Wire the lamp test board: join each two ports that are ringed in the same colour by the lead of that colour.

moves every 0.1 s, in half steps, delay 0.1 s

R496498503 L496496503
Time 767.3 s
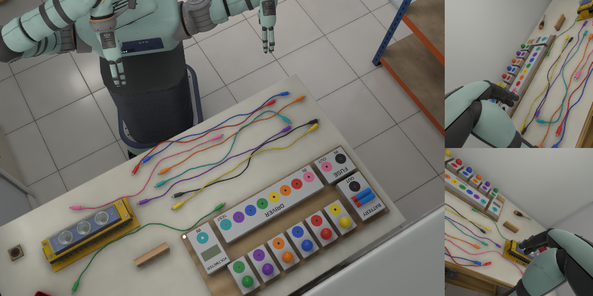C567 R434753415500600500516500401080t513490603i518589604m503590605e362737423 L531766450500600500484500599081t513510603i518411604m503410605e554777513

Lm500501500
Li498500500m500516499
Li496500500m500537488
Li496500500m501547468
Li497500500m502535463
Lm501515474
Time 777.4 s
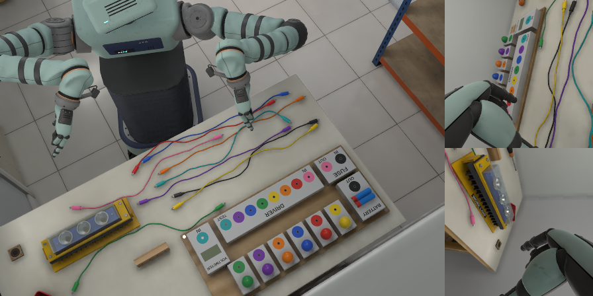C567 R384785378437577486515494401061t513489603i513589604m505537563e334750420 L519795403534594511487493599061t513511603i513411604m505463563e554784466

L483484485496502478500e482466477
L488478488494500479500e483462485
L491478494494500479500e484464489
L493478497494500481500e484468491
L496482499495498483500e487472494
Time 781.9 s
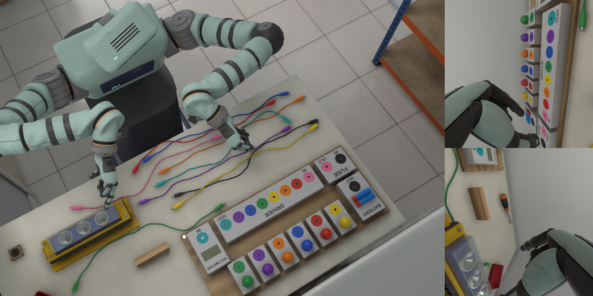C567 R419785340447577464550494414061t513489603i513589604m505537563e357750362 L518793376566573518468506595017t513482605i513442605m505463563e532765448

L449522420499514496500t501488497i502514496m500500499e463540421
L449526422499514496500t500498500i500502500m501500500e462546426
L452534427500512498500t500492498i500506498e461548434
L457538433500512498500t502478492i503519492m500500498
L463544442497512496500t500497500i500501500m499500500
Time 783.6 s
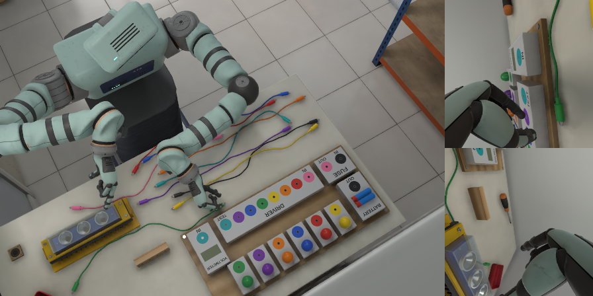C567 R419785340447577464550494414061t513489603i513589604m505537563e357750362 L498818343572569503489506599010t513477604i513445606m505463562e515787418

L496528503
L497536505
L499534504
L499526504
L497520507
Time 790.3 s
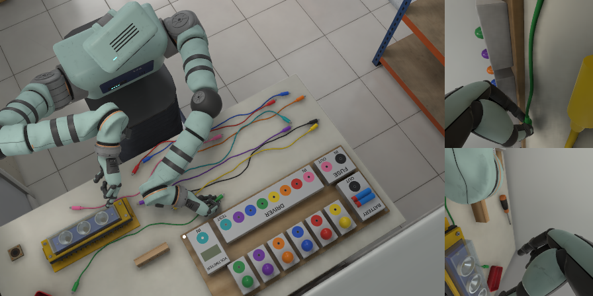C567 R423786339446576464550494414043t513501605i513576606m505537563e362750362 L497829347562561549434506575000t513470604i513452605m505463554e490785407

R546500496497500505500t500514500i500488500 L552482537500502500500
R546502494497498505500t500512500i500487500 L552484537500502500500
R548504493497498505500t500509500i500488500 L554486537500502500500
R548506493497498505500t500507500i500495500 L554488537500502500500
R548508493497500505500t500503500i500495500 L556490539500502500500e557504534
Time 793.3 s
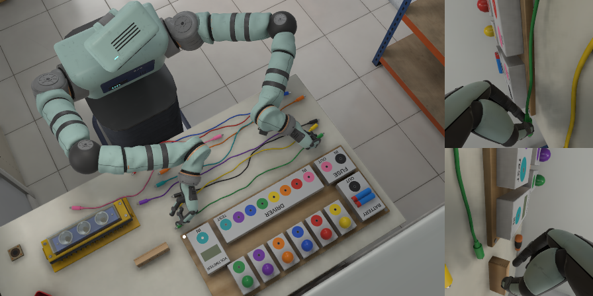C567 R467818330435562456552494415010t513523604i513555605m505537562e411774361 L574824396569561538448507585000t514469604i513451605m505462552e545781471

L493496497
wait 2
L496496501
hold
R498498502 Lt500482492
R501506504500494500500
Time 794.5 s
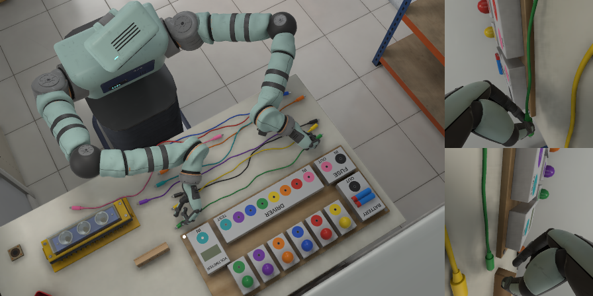C567 R470824331441561448562494422010t513523604i513555605m505537562e410779359 L573824395569561538448507585000t516469604i513452605m505462552e545782471

R501506504500494500500 Lt499482492
hold
R496496501
hold
hold
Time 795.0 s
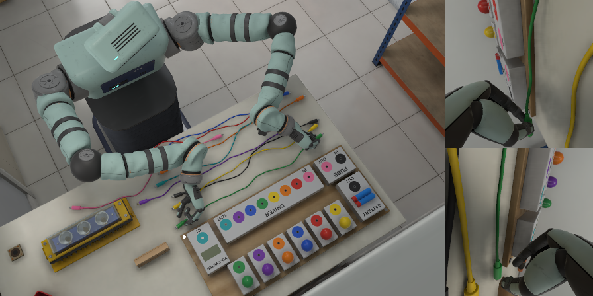C567 R472826331444561445567494426010t513523604i513555605m505537562e410781358 L573824395569561538448507585000t515469604i513452605m505462552e545782471

R496504501500502498500
R494512499
R494518499500502500500
R496518501
R496512501500502500500
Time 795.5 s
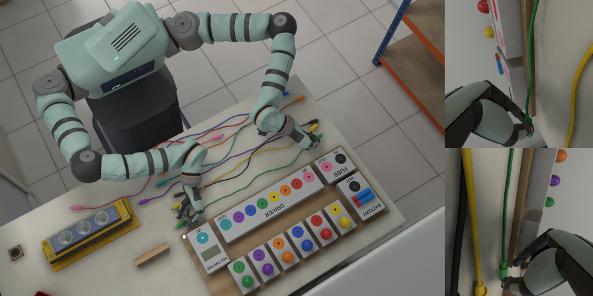C567 R471829331443562445566494425010t513523604i513555605m505537562e410783358 L573824395569561538448507585000t515469604i513452605m505462552e545782471

R496504501
hold
R498498502 Lt499482493i504520491
Rt500505500i500496500
hold
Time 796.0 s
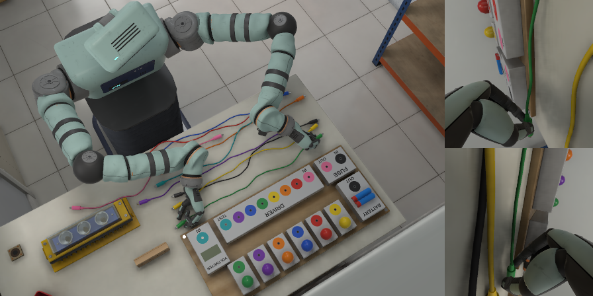C567 R471832331443561446565494424010t512523604i513555605m505537562e411784358 L573824395569561538448507585000t514469604i513452605m505462552e545782471

Rt501505500i500496500
Rt501505500i501496500
Rt501505500i501496500
Rt501502500i500499500 Lt503480492i503518492
Rt501508497i501492497m500500499
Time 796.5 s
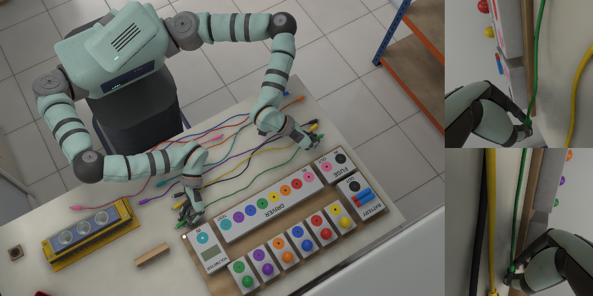C567 R472832331443561446565494424002t512529605i513551605m505537562e411784358 L573824395569561538448507585000t511470604i513453605m505462552e545782471

Rt502515494i502485494m500500497
Rt502511496i502489496
Rt501508497i501492497m500500497 Lt505485494i500514493
Rm500500497
Lt504508504i497491504m500501510
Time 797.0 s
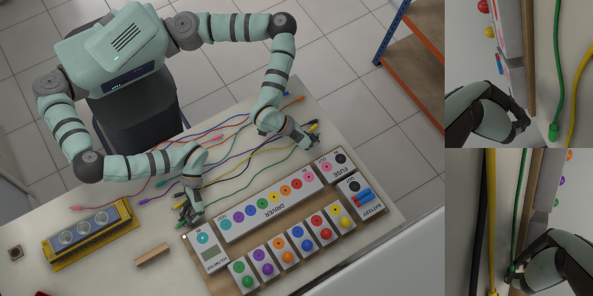C567 R471832331443562446565494424000t512530604i513549605m505537559e411784358 L573824395569561538448507585000t509460601i517461602m505462552e545782471

Rm500500497 Lt504505504i498494504
Li498496503
Lt505502501i499500500
R498488502502500498500t501507498i501493498m500500498 L496488501498500502500t504493498i501508497m500500499
R499476504503502495500t501506498i501494498 L494476499497500505500t503495499i501505498m500500497
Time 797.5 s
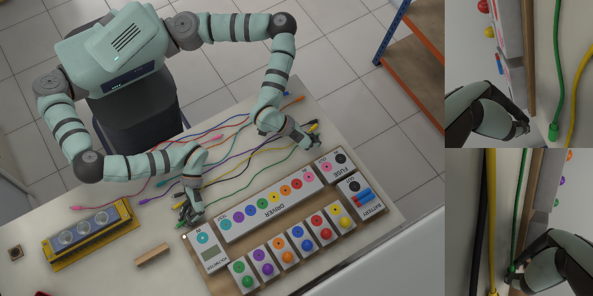C567 R472832331443562446565494424001t512530604i513549605m505537555e411784358 L573824395569561538448507585000t510465604i514456606m505463562e545782471

R501458506506502489500m500501498 L487458498492498512500
R504440509509504484500i501495498m500501499 L481440495487498519500m500500497
R504426513512506479500t501505499 L477432496484498523500t503496499i500503499
R505422515516506475500i501495499m500500501 L473432497482498526500i501503499
R503424518517506472500 L469436496483498528500t503497499m500500499
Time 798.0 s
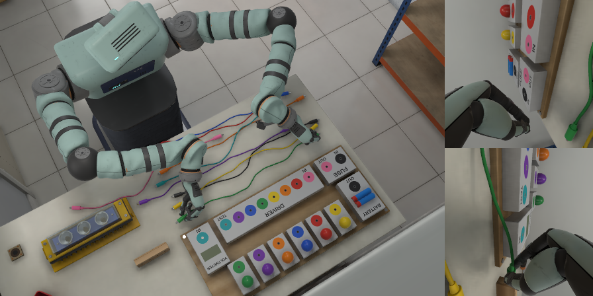C567 R473820333449572453562492422001t512530604i513550605m505538553e408777358 L570813394560574532446507584000t510464604i514457605m505463558e544777473

R501428518519506472500 L467442496481498528500i501503499
R500436520519506472500 L465448496481498528500
R498442523517506470500m500500501 L463454499483498528500
R498448525517506470500 L462458501482498526500
R496452525519506472500 L462460501480498526500i500502499
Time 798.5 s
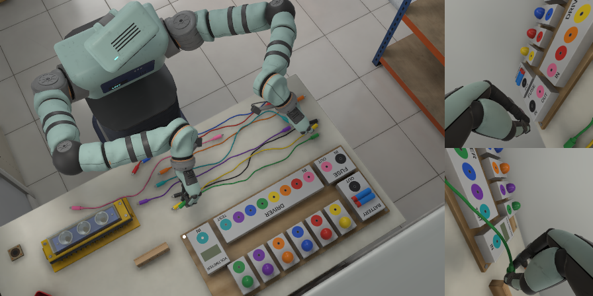C567 R475803338467589468556491417002t512529604i514550605m505538554e402768358 L561800392539590520443507582000t510464604i515457605m505463557e543772476

R494456525519508472500 L459464499481498528500
R495462527519508472500 L457468500483496528500
R495466527519506472500 L458472502483496528500
R495470527519506470500 L458472502481498528500t502498498
R493472528519506470500 L456476502483498528500
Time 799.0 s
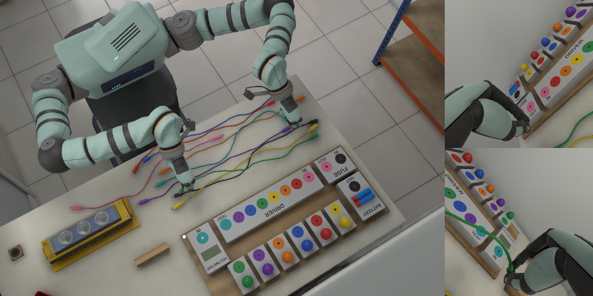C567 R476791346494599488547492412002t512529604i514550605m505538555e394763357 L548791392511599502439505579000t510464604i515456605m505463557e542770480

R491474528517506472500 L456478502483498528500t502498499
R491478528519506472500 L454480502481498528500
R491482530519506470500 L454482502481498528500
R492484532519506472500 L454484502483500528500
R491484530519506472500 L454486502483500528500
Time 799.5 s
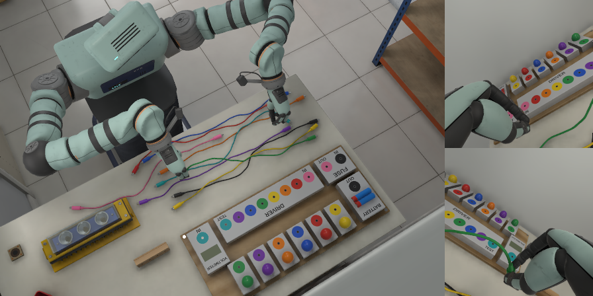C567 R475786355522597504539495408002t512529604i514550605m505538555e386763355 L536785391485598484436503577000t510465603i515456605m505463557e541770486

R492488524514506477500 L462488503486498523500
R493492518509504484500 L472492501491498516500
R496494509506502491500 L486494501494500509500
L494496501t502498499
hold
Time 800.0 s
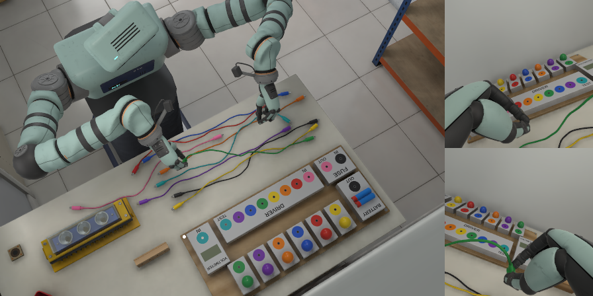C567 R475783361540591514535500406002t512529604i514550605m505538555e380764353 L527783391468591473435500576000t510465603i515456605m505463557e541771490

hold
R496496503
hold
L496496501502500498500t502498500i501501500
L498496500503500493500t502503501i500496501m500500502
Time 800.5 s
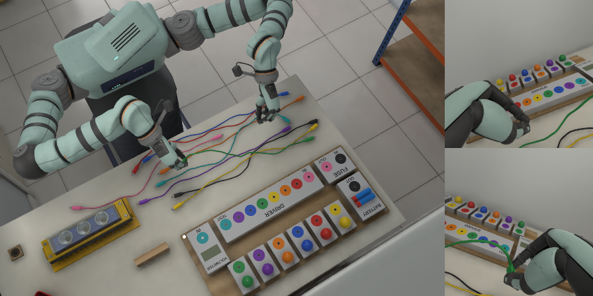C567 R475783361540591515535500406002t512529604i514550605m505538555e380764353 L527783391468591473435500576000t510465603i515457605m505463557e541771490

L502498500506502487500t501510501i499490501m500500504
L508502501511504480500t501514501i499487501m500500505e499490482
L517504503515506473500i498490500
L523506504517506468500t501506500
L527510503517506468500t501501500i499499500
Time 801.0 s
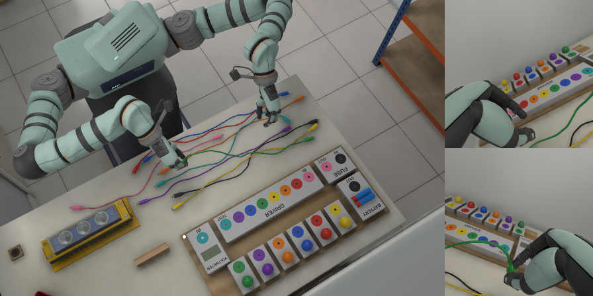C567 R475783361540591515535500406002t512529604i514550605m505538555e380764353 L530784392481596481438503578010t512477604i514445606m505463562e541769487

L529512503517506470500
L533512504517506470500
L536512506517506468500i500500499
L536514506517506468500
L536516506517506468500
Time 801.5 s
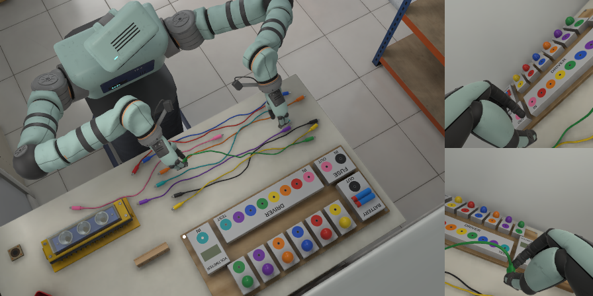C567 R475783361540591515535500406002t512529604i514550605m505538555e380764353 L540789393510600497444507583012t512478604i513444606m505463563e541769483

L538516505515506471500
L538518505515506471500
L538520505517506468500
L536522506517506468500t500499500
L536528506517506468500
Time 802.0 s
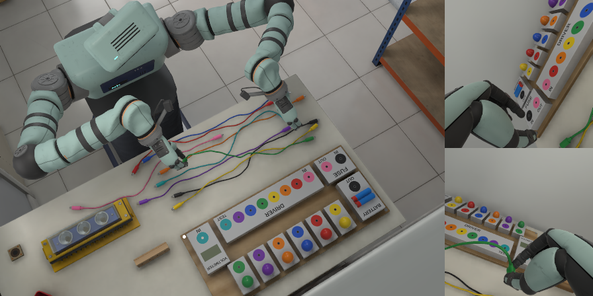C567 R475783361540591515535500406002t512529604i514550605m505538555e380764353 L552794395538592511452509587012t512478604i513443605m505463563e542771481

L534532506517508468500
L531538504515508471500
L529548505515506471500
L525554506515506471500
L517556503514504475500
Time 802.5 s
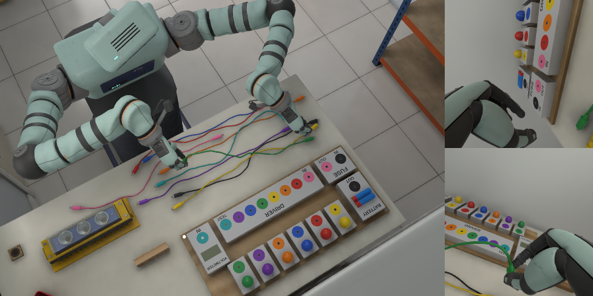C567 R475783361540591515535500406002t512529604i514550605m505538555e380764353 L563805396563575521460508591011t513477604i513443605m505463563e544776481

Rt502504499i500495498 L509554502511504480500e503514485
L502538502506504487500e501508486
L498518502503502493500e502510487
L496506501
L496498501
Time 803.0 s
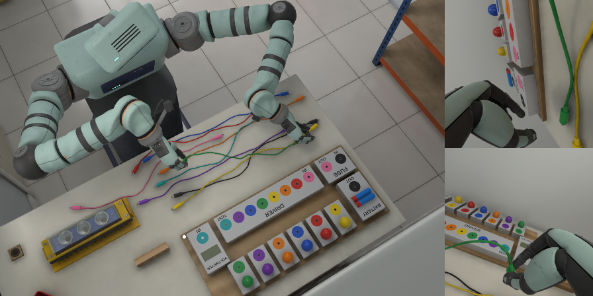C567 R475783361540591515535500406002t513529604i513550605m505538555e380764353 L567817397575561524465506593011t513477604i513443605m506463563e545779479

hold
hold
hold
L498504500500494500500
L500514500500486500500
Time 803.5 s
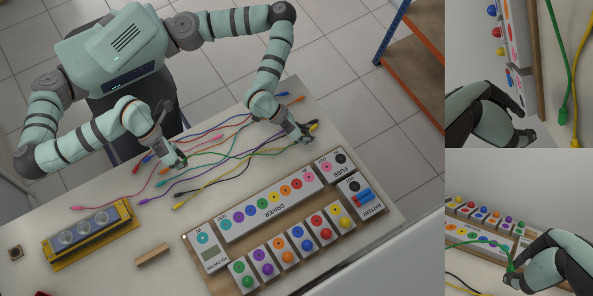C567 R475783361540591515535500406002t514529604i513550605m505538555e380764353 L567818397575561525464506593011t513477604i513443605m505463563e545780479

Rt500505499 L500528498500478500500
L501538496500474500500
L499538496500482500500
L498532498500492500500
L496524503
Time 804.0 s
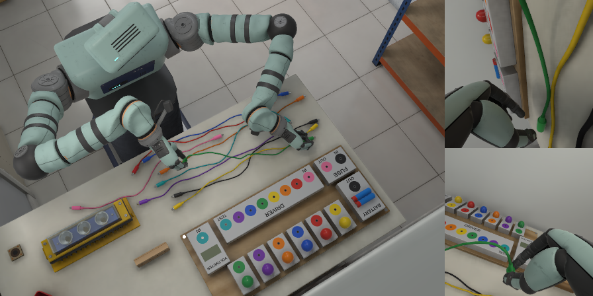C567 R475783361540591515535500406002t513529605i513550605m505538555e380764353 L567827396569562538448506585011t513477604i513443605m505463563e545783471

L496516503
L498510502
L498506500
hold
hold
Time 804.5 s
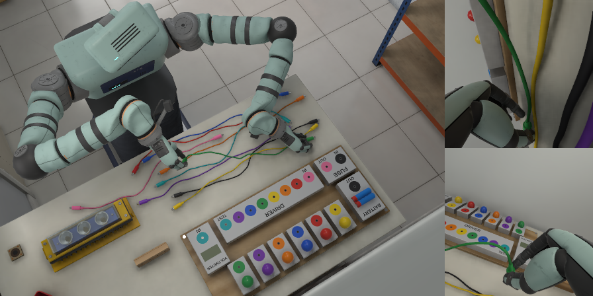C567 R475783361540591515535500406002t513529605i513550605m505538555e380764353 L567832396569562538448506585011t511477604i513443605m505463563e545785469

Lt502498500i500501500
Lt502495500i500504500
Rt499505498
Lt501495500i500504500
Lt501495500i500504500
Lt501495500i500504500
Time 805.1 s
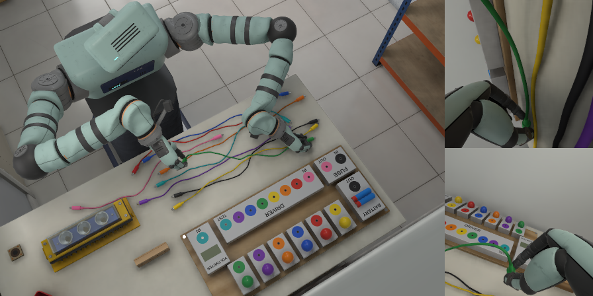C567 R475783361540591515535500406002t512529604i513550605m505538555e380764353 L567832396569562538448506585006t512473604i513447605m505463563e545785469

Lt501495500i500505500
Lt502496499i501504499
Lt502489496i502511496m500500497
Lt502488495i502511495
Lt502491497i501508497
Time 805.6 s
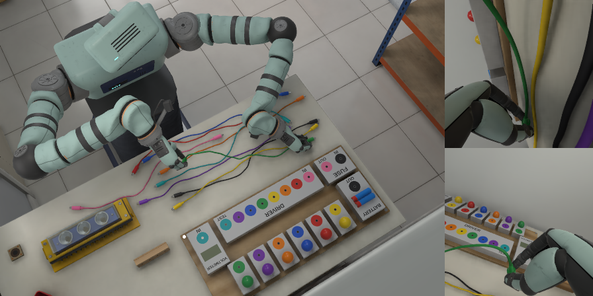C567 R475783361540591515535500406002t512529604i513550605m505538555e380764353 L567832396569562538448506585001t512470605i513450605m506463562e545785469

Lm500500497
hold
Lm500500497
hold
Lm500500497
hold
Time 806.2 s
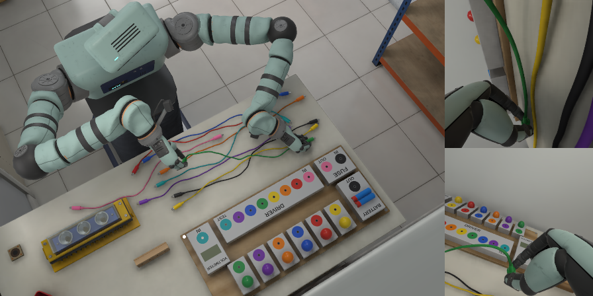C567 R475783361540591515535500406002t512529604i513550605m505538555e380764353 L567832396569562538448506585001t512470604i513450605m506463557e545785469

R498498500 L496490501498498502500t502492498i501507498m500500498
R498500502 L494480501497498505500t502493498m500500498
R500500502t502505499 L492462499493500507500t501494498i501506498m500499498
R500500502 L488442500490500514500m500500499
R501502504 L484428499487498519500t500495498i501506498
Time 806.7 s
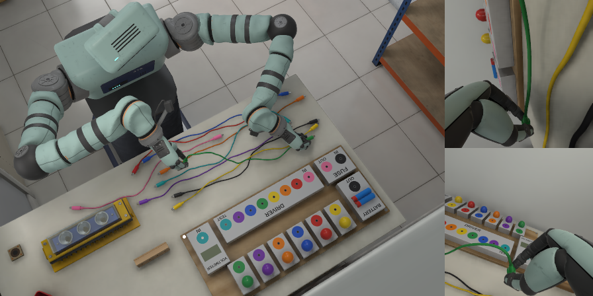C567 R475784361540591515535500406002t512529604i513550605m505538555e381764353 L566826396565567536447506585002t512470604i513450605m506462553e545784470

R501502504 L479424498486498521500i501505498m500500501
R501502504 L475424496482498526500
R502502502 L471428497481498528500m500500501
R502502502 L469432498481498528500m500500501e491470508
R501502504 L469438498483496528500t501495499e492474503
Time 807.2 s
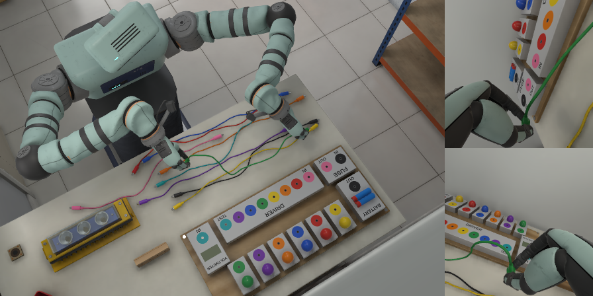C567 R476785361540591515535500406002t513529604i513550605m505538555e382765353 L559808395547585525444507583002t512470604i513450605m506462554e544777476

R501502504e509512496 L467444498483496528500i500505499
R503502504 L465452498481498528500
R502502502 L463456499481498528500
R500500502 L464460501481498528500
L464462501481498528500
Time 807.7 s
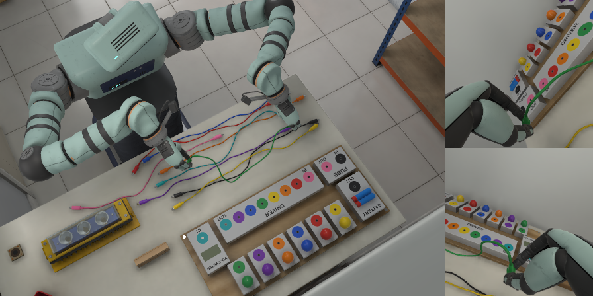C567 R477786362540591515535500406002t513529604i513550605m505538555e383766353 L551796393524596511441506580002t512470604i513450605m506462555e542771479

R494494501 L461466499481498528500
R492490499 L461470499481498528500
R492490499 L462474501481498530500
R492490499 L461476499481498530500
R492488499 L459478499481496528500
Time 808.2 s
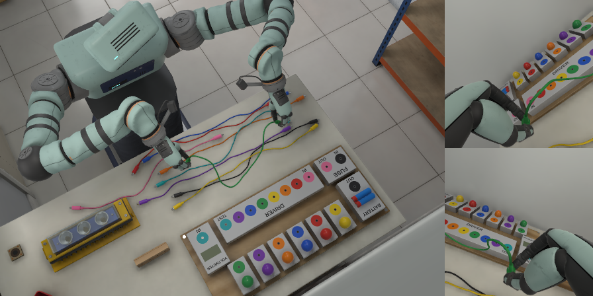C567 R477786362540591515535500406002t513529604i513550605m505538555e383765353 L539787392494599491438503578002t512470604i513450605m506462555e542770483

R491488498 L459482499481498528500t500496499m500500501
R489490498 L457484500481498528500
R492492499 L464488501484498523500t500494498i501507498
R494492499 L474490501489500518500t500495499i501505499
L484492501494500511500
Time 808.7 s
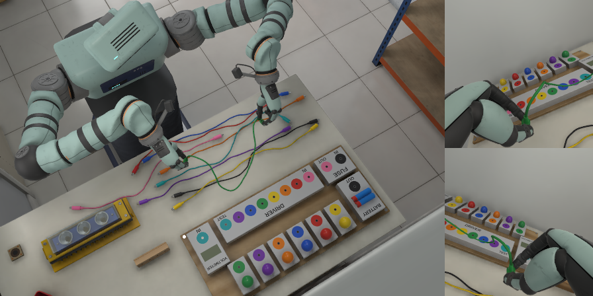C567 R475784361540591515535500406002t513529604i513550605m505538555e381765353 L528784392471592475435501576002t512470604i513450605m506462555e541771489

R496496501 L492496501t500496499i501505498
hold
Rt500505499
hold
hold
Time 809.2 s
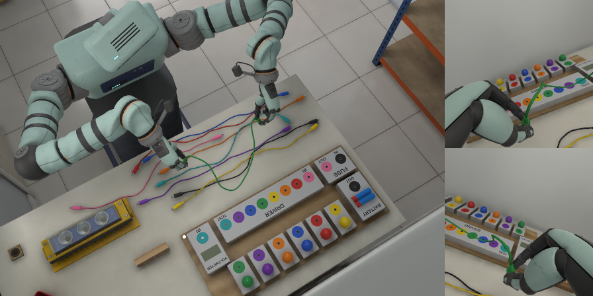C567 R475783361540591515535500406002t513529605i513550605m505538555e381764353 L527783392468591473435500576002t512471605i513450605m506462555e541771490

hold
L498498500
hold
hold
hold
B501503500
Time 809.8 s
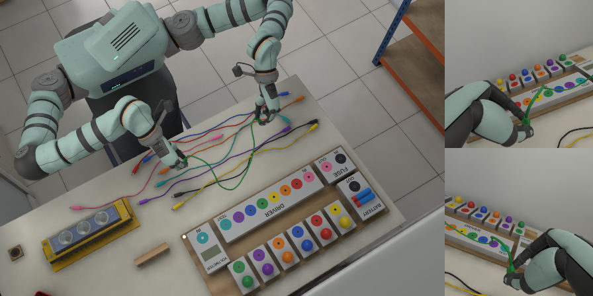C567 R475783361540591515535500406002t512529605i513550605m505538555e381764353 L527783391468591473435500576002t512471604i513450605m506462555e541771490

B503512500
B506524500
B509536500
B511545500
B513553499
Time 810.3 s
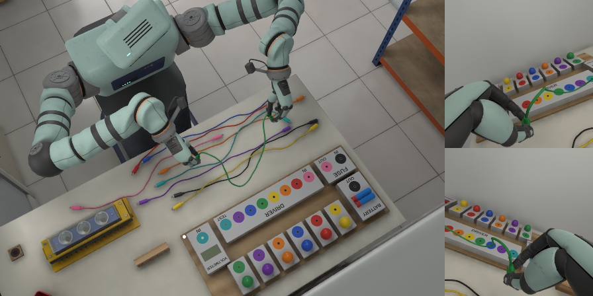C567 R486783364540590515535500406002t512529605i513550605m505538555e391765356 L538783395468591473435500576002t512471605i513450605m506462555e551771493

B515558499
B515559500
B515558500
B514555500
B512549500
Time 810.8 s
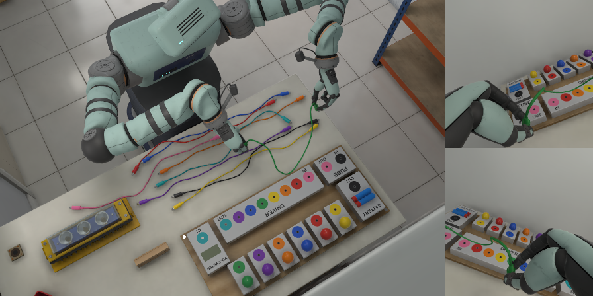C567 R515783372540591515535500406002t512529605i513550605m505538555e421765365 L568784403467591473435499576002t512471604i513450605m506462555e582771501

B510539500
B507529500
B504517500
hold
hold
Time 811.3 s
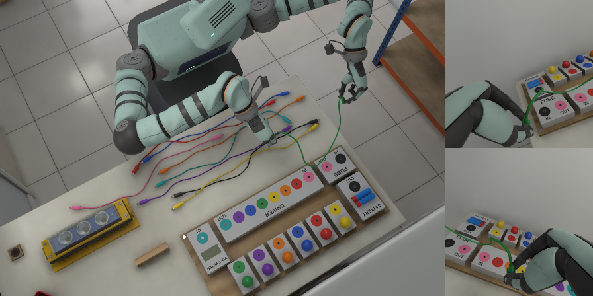C567 R535783378539591514535500406002t512529605i513550605m505538555e440765370 L588784409467591473436499576002t512471604i513450605m506462555e601771506

hold
hold
hold
hold
hold
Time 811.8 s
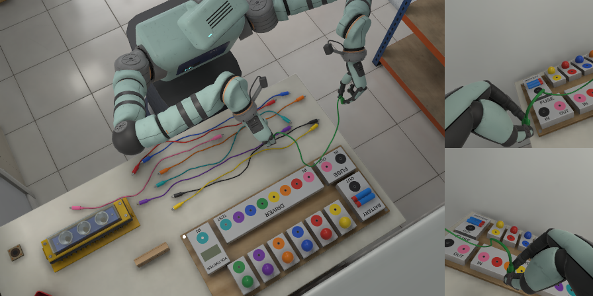C567 R535783378540591514535500406002t512529605i513550605m505538555e441764370 L587784408467591473435500576002t512471604i513450605m506462555e601771507

hold
Lt501494498i500504499
hold
hold
R494498491 L492498491
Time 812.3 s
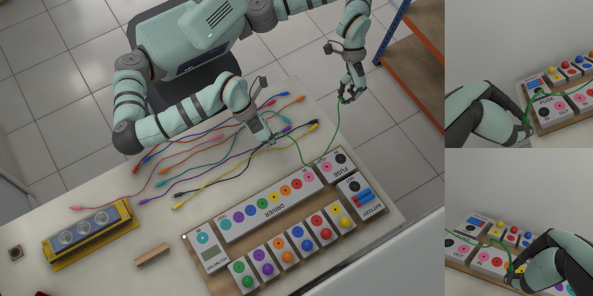C567 R534783378540591514535500406002t512529605i513550605m505538555e440764370 L587783408468591473436500576002t512470604i513449605m506462555e601771507

R488500478500502498500 L486500478498502502500
R482504459501506496500 L479504461
R477504443501506496500 L472506448496502503500
R474506436501506496500 L469506441497504505500
R474506436501508494500 L467506441497504505500i501506498
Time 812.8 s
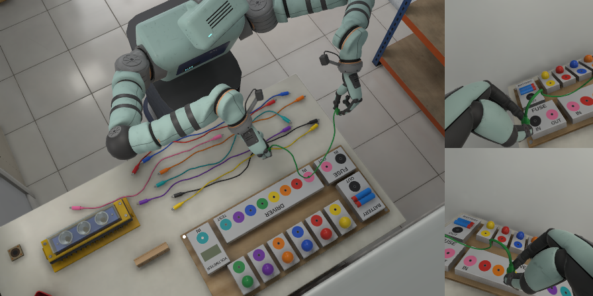C567 R531785367542590514531500405002t512529605i513550605m505538555e436768368 L582785398465589472437499578001t512470604i513449605m506462555e602771499

R474506434499508494500 L467508443494504503500
R474506434499508496500 L469506443494504503500t500496499
R476508433501508496500 L469506443495504505500t500494498i501506498m500500499
R475510431501508494500 L469508443495502505500t500493498i501507498
R473510430499508494500 L469508443497502505500t501492497i501508497m500500498
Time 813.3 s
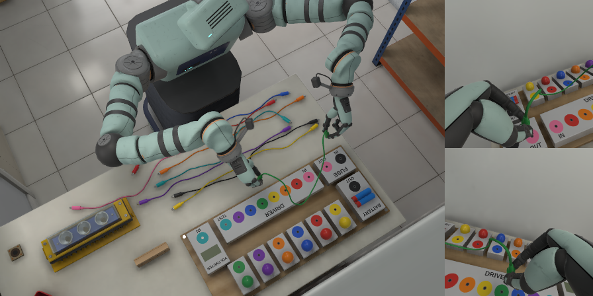C567 R525787348548587511524500403002t512529605i513550605m505538555e428774366 L574788382460587471440499580001t511470604i513450605m506462555e601772483

R473510430499510494500 L469506443497504505500t501491497i501509497
R473512432501510494500t500506498i501496499 L469506443494504503500t502490497i502511497
R473514430501508494500 L469508443494504503500t502489496i502511496
R473516430499508494500 L471508442497504505500m500500499
R475516429499508494500 L471508442495502505500
